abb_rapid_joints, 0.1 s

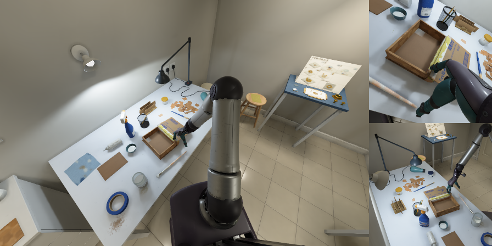R joints 14 48 13 107 -127 -19 93, 495 68 85, -27 6 -96, 79 58 -19, 96, tips 15 -13 123, 24 105 124, 6 105 125, -10 40 66, -21 39 59. Torso joints 726. Base. Camera 18 137 849, 64 -14 -76, -21 -98 0
MoveAbsJ [14.0,48.3,13.3,107.1,-126.9,-18.9,92.9], vmax, fine, tool0;
g_MoveTo 96.0;
Set_thumb [14.8,-12.6,122.9];
Set_index [23.8,105.3,124.5];
Set_middle [6.4,104.8,125.1];
Set_ring [-9.6,39.9,65.8];
Set_little [-21.5,39.0,59.5];
Set_torso [726.3];
Set_base [0.0,0.0,0.0];

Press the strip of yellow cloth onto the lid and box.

MoveAbsJ [12.7,48.5,12.2,106.9,-127.6,-19.4,94.2], vmax, fine, tool0;
Set_thumb [14.8,-12.6,123.1];
Set_index [23.8,105.8,124.5];
Set_middle [6.4,107.7,126.0];
Set_ring [-9.6,40.1,65.8];
Set_little [-21.4,39.0,59.6];
